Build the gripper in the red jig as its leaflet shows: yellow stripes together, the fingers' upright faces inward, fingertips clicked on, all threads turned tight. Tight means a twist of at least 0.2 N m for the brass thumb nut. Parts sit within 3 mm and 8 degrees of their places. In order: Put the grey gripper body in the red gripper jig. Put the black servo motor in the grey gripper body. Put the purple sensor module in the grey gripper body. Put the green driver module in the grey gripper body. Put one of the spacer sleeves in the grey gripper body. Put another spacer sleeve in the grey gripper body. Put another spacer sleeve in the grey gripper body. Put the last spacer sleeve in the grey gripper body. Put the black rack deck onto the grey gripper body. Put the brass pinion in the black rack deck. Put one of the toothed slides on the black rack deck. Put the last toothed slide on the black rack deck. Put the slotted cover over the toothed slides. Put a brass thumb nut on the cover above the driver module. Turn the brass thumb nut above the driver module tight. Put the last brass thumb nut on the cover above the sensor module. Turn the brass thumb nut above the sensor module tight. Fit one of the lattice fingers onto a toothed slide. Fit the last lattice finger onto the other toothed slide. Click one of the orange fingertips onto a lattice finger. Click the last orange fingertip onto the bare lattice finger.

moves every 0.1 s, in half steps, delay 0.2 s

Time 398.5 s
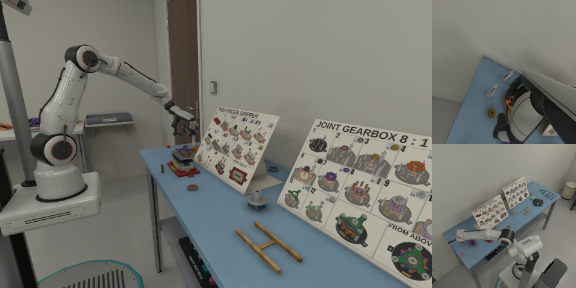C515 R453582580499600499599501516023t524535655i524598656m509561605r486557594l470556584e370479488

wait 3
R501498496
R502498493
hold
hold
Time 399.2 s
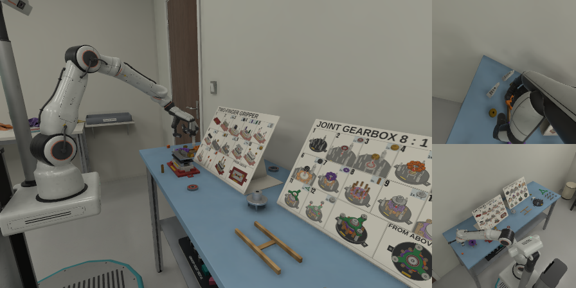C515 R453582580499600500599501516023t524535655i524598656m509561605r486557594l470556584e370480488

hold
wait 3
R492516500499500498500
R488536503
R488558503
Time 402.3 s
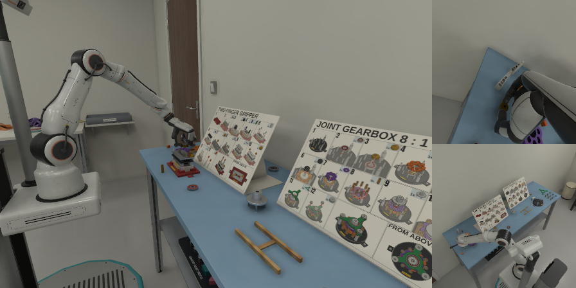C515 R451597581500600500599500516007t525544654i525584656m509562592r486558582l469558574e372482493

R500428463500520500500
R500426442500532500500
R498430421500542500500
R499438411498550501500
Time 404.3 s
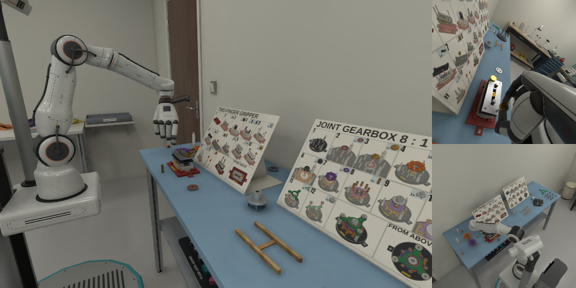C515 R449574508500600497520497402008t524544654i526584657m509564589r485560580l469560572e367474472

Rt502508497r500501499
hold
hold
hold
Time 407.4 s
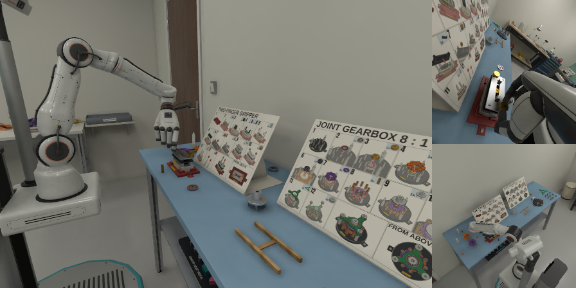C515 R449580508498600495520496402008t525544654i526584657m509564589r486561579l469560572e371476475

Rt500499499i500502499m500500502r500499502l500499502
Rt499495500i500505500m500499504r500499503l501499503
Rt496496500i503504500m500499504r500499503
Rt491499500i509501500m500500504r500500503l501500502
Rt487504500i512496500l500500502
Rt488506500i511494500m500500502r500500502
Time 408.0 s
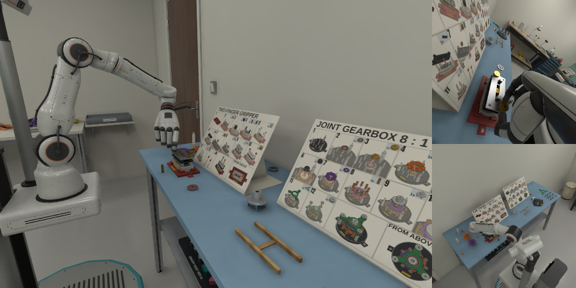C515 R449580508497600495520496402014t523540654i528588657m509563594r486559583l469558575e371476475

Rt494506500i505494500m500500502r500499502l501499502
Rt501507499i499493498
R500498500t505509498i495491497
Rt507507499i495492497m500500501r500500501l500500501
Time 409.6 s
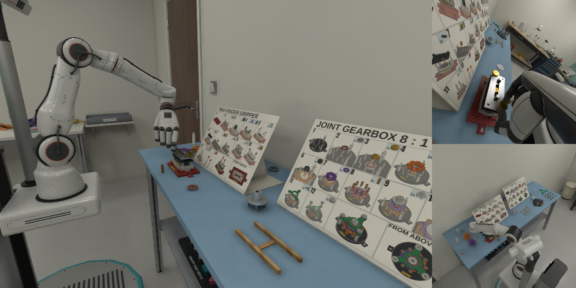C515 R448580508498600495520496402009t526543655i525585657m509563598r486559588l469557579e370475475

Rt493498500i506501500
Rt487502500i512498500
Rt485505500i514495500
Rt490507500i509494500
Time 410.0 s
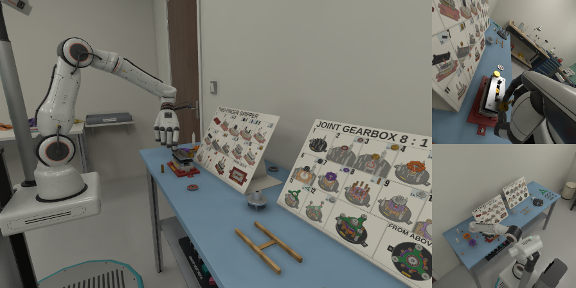C515 R449580508498600495520496402013t519540654i532587657m509563599r486559588l470557579e371476475

Rt498507499i502493498
Rt504509499i496491498
Rt506509498i494491497
Rt506505499
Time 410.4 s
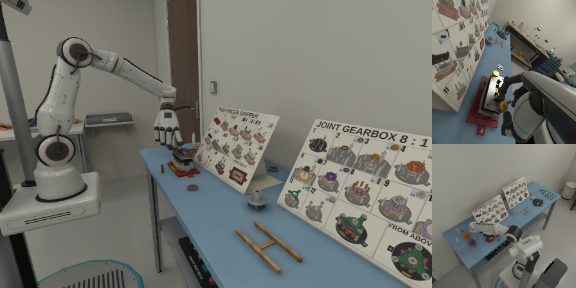C515 R448580507498600495520496402003t511548654i540581656m509563599r486559588l470557579e371475475

Rt506504498i495494497
Rt508504498i495495497
Rt508504498i494495497
Rt510504497i494495496
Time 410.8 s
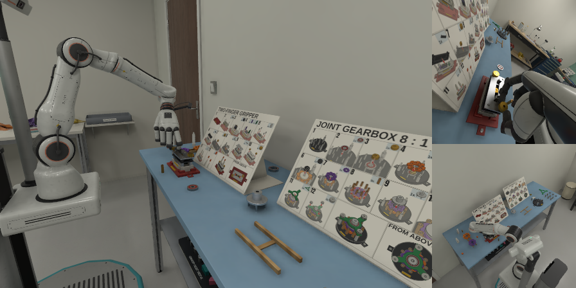C515 R448580507498600495520496402001t513549654i537580657m509563599r486559588l470557579e370475475

Rt511505497i494495496
Rt511506497i495494496
Rt509507497i496494497
Rt508508497
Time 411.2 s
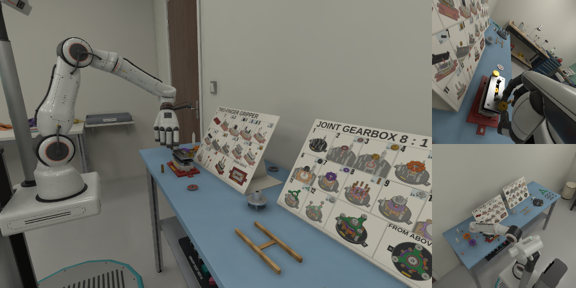C515 R448580508498600495520496402007t520545654i530583657m509563599r486559588l470557579e370475475

Rt504499500i498501500
Rt503496500i499505500
Rt501496500
Rt496498499i504503499
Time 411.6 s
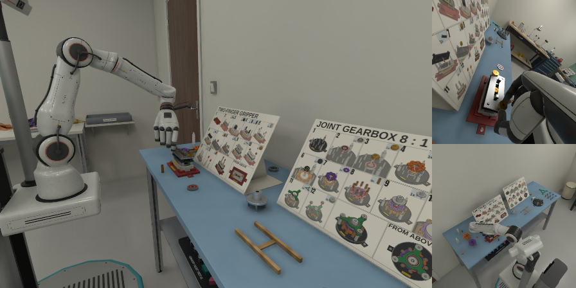C515 R448580508498600495520496402010t526543655i525584657m509563599r486559588l470557579e370475475

Rt489501500i510499500
Rt485504500i514496500
Rt487506500i512494500
Rt494507499i504494499
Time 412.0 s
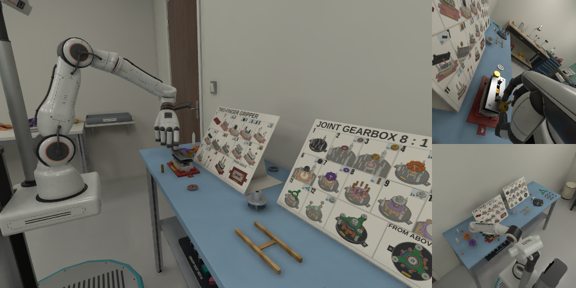C515 R449580508498600495520496402012t516542654i535587657m509563599r486559588l470557579e371476475

Rt502508499i498492498
Rt506509498i494490497
Rt507506499
Ri495494498
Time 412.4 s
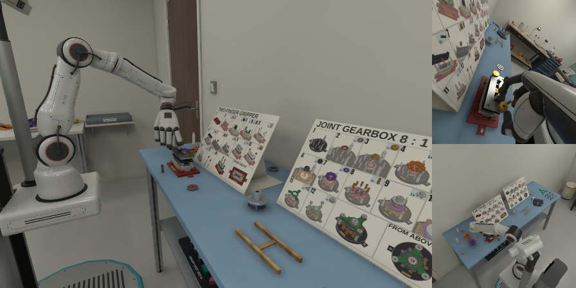C515 R448580507498600495520496402001t512549654i539580656m509563599r486559588l470557579e371475475

Rt507504498i495495497
Rt508504498i494495497
Rt510504498i494495497
Rt511505497i494495496
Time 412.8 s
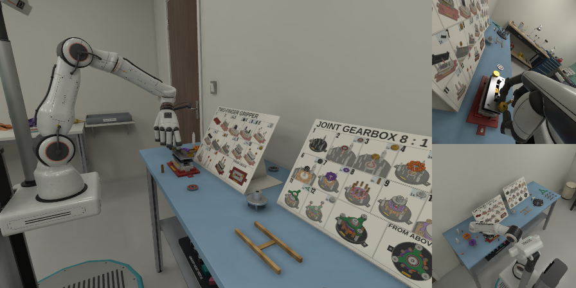C515 R448580507498600495520496402002t513548654i536580657m509563599r486559588l470557579e370475475

Rt511506497i494495496
Rt510507497i495494496
Rt508507497i497494497
Rt504500500i499501500
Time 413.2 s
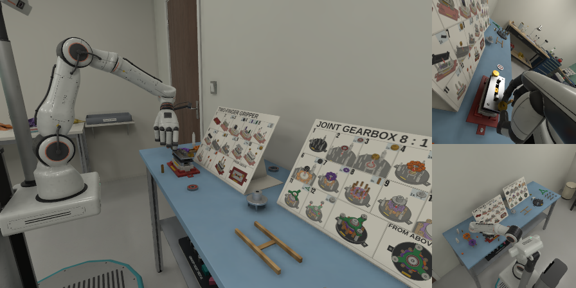C515 R448580508498600495520496402007t522545654i528583656m509563599r486559588l470557579e370475475

Rt503497500i500504501
Rt502496500i499505500
Rt499497500i502504500
Rt491499500i507501500
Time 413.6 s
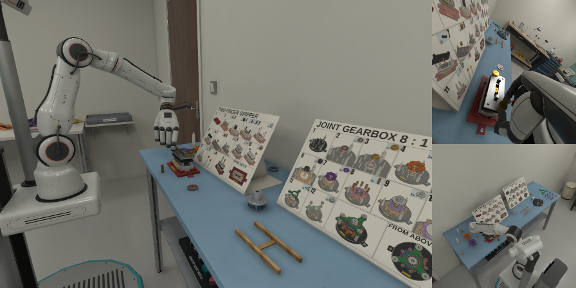C515 R448580508498600495520496402011t526542655i525586657m509563599r486559588l470557579e370475475

Rt486503500i513497500
Rt485506500i513494500
Rt492507499i508494499
R499500498t499507499i500493499
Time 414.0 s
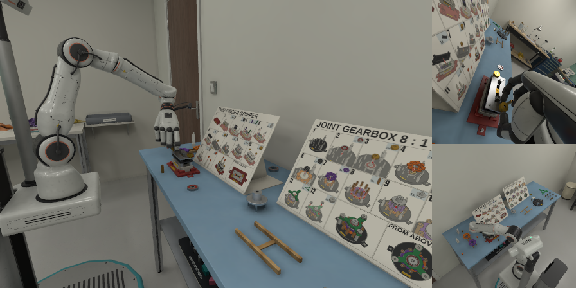C515 R449580508497600495520496402010t513543655i538585657m509563599r486559588l470557579e371476475

Rt505509498i495491497
Rt506508498i494491497
Rt507505499i496494498
Ri496494498
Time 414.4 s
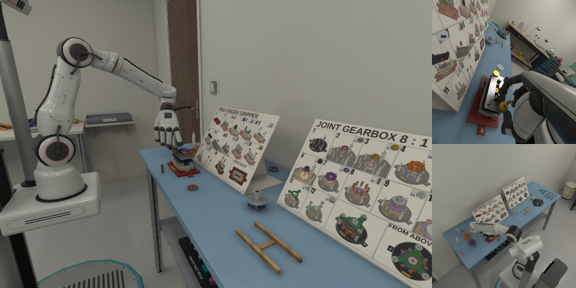C515 R449580507497600495520496402001t511549654i539580656m509563599r486559588l470557579e371476475

Rt508504498i495495497
Rt509504498i494495497
Rt511504497i494495496
Rt511505497i494495496
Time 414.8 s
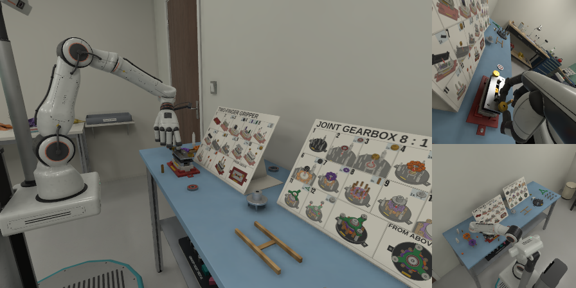C515 R448580507498600495520496402002t513548654i536581657m509563599r486559588l470557579e370475475

Rt510506497i494495496
Rt509507497i496494497
hold
Rt504498500i499503501
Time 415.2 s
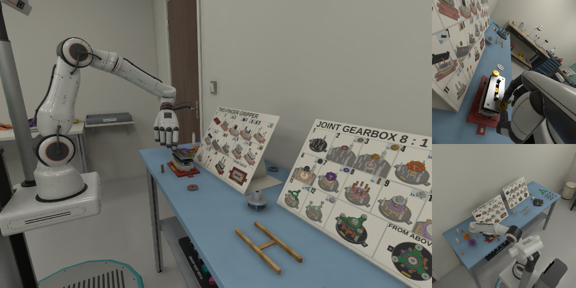C515 R448580508498600495520496402007t522545654i527583656m509563599r486559588l470557579e370475475

Rt503495500i499506500
Rt501495500
Rt495498500i505502500
Rt488502500i511498500
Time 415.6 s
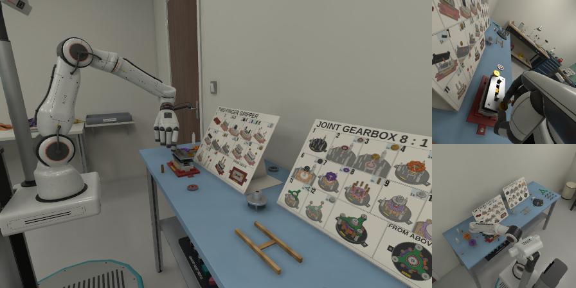C515 R449580508498600495520496402013t526541654i525587656m509563599r486559588l470557579e370475475

Rt485505500i514495500
Rt489506500i510494500
Rt496507499i503493499
Rt503508499i497492498
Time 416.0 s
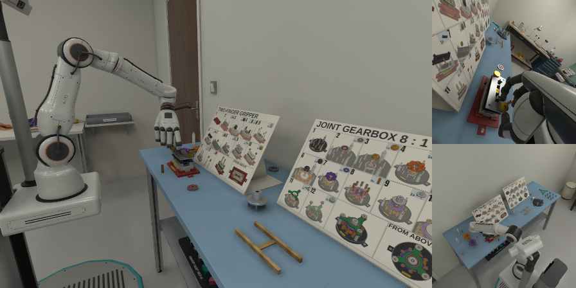C515 R449580508497600495520496402009t512543654i538585656m509563599r486559588l470557579e371476475

Rt506509498i495491497
Rt506506499i495493498
Rt507505499
Rt508504498i495495497
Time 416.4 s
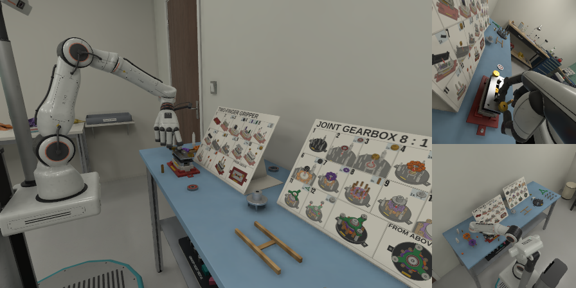C515 R449580507497600495520496402001t512550654i539580656m509563599r486559588l470557579e371476475

Rt509504498i494495497
Rt510504497i494495496
Rt510504497i494495496
Rt510505497i494494496
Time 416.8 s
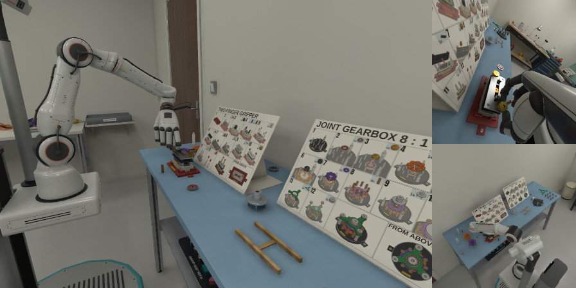C515 R448580507498600495520496402004t515547655i534582657m509563599r486559588l470557579e370475475

Rt510506497i495494497
hold
Rt505499500i499502500
Rt503496500i499505500
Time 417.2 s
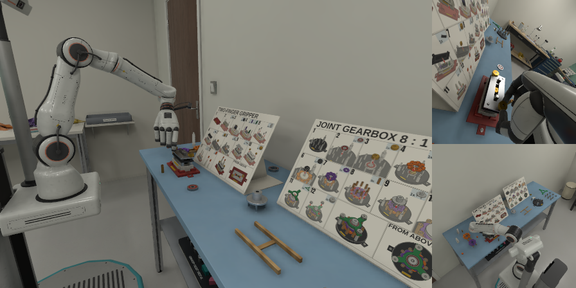C515 R448580508498600495520496402007t524545654i526582656m509563599r486559588l470557579e370475475

Rt502495500i499506500
Rt497497500i503503500
Rt490500500i509500500
Rt485504500i513496500
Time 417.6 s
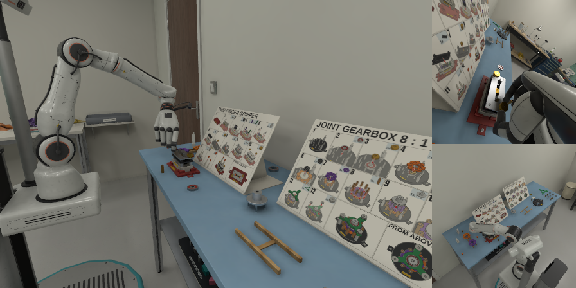C515 R449580508498600495520496402014t526540654i526588656m509563599r486559588l470557579e371476475

Rt486506500i512494500
Rt493507500i506494500
Rt501508500i500492499
Rt506509498i495491497
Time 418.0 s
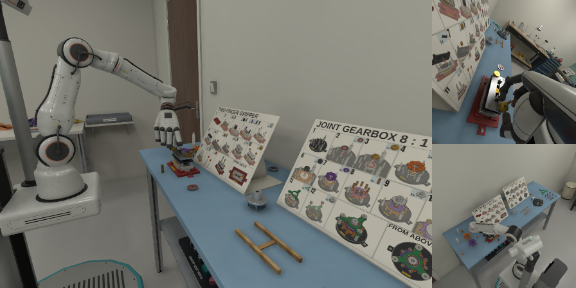C515 R449580507497600495520496402006t510545654i541583656m509563599r486559588l470557579e371476475

Rt507507498i495492497
Ri495494497
Rt507504498i495494497
Rt508503498i494495497
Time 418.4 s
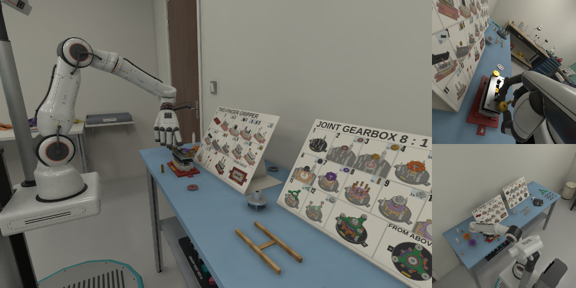C515 R449580507498600495520496402000t512550654i539580656m509563599r486559588l470557579e371476475

Rt509503498i494495497
Rt510504498i494495497
Rt510505498i494495497
Rt510506497i495494497
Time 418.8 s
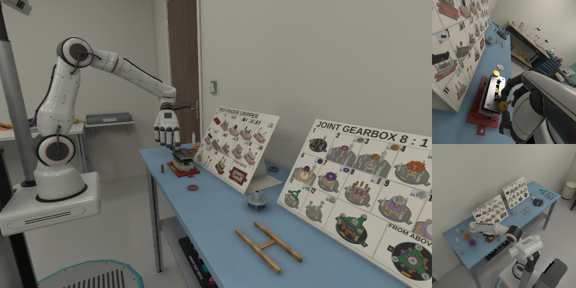C515 R448580507498600495520496402005t517546654i532582657m509563599r486559588l470557579e370475475

Rt509506497i497494497
Rt506499500i498501500
Rt504497500i499504500
Rt503495500i499506500
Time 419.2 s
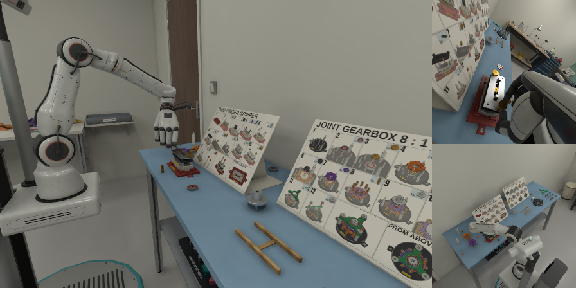C515 R448580508498600495520496402006t524545654i526582656m509563599r486559588l470557579e370475475

Rt499497500i500504500
Rt493499500i506501500
Rt487502500i512498500
Rt485505500i514495500
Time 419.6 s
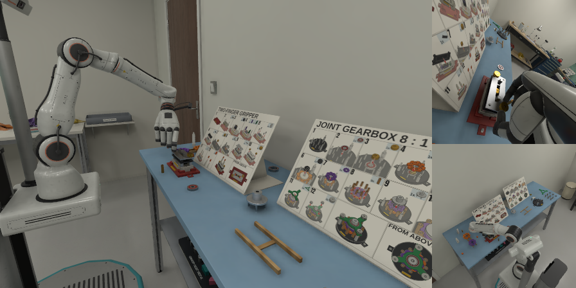C515 R449580508498600495520496402014t526540654i526588657m509563599r486559588l470557579e371476475

Rt490506499i509494499
Rt498508499i502493499
Rt504509499i496491498
Rt506509498i494490497
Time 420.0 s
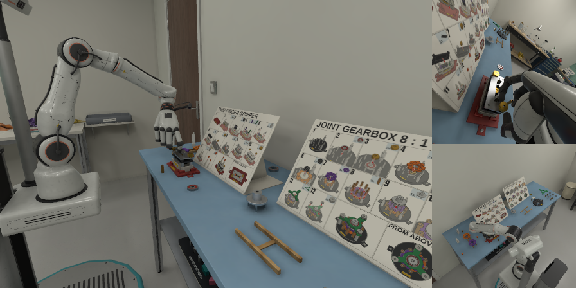C515 R449580507497600495520496402007t510545654i541583657m509563599r486559588l470557579e371476475

Rt506506499i495493497
Rt507505499
Rt508504499i495495497
Rt509503498i494495497
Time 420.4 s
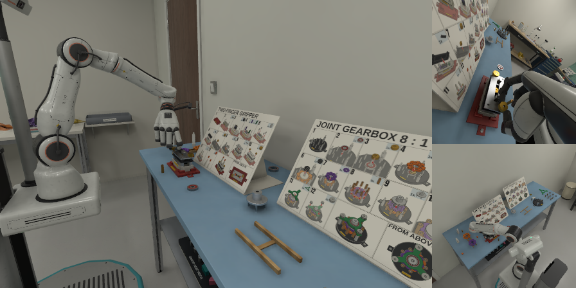C515 R449580507498600495520496402001t512550654i538580657m509563599r486559588l470557579e371476475

Rt510504497i493495496
Rt511504497i494495496
Rt510505497i494494496
Rt510506497i496494497
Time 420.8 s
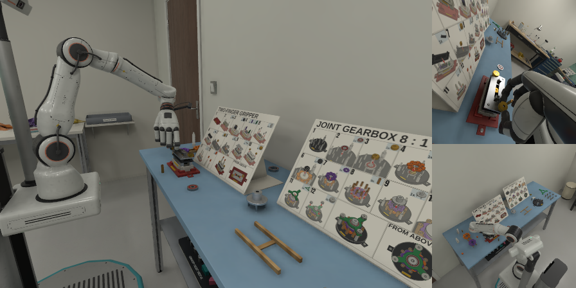C515 R448580507498600495520496402005t517546655i532582657m509563599r486559588l470557579e370475475

hold
Rt504499500i499502500
Rt502496500i499505500
Rt501495500i499506500
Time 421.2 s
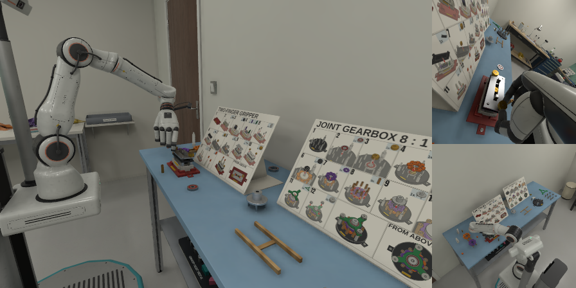C515 R448580508498600495520496402007t525545654i526583656m509563599r486559588l470557579e370475475

Rt496497500i503503500
Rt490501500i510499500
Rt485505500i514495500
Rt487506500i512494500
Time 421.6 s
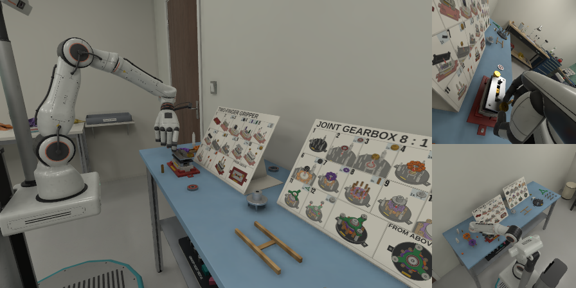C515 R449580508498600495520496402015t524540654i527588656m509563599r486559588l470557579e371476475

Rt495507500i505494500
Rt502508499i498492498
Rt506509498i494491497
Rt507506498i495492497
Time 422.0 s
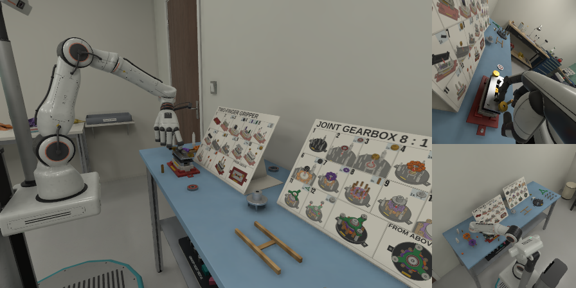C515 R449580507498600495520496402002t511548654i540581656m509563599r486559588l470557579e371476475

Ri495494498
Rt507504498
Rt508504498i494495496
Rt509504498i494495496
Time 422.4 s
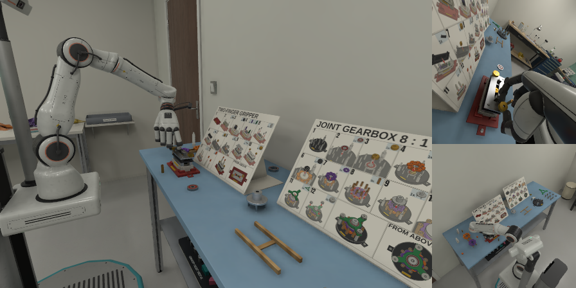C515 R449580507498600495520496402001t513549654i537580657m509563599r486559588l470557579e371476475

Rt511504498i494495497
Rt511505497i495495497
Rt510506497i495494497
Rt509507497
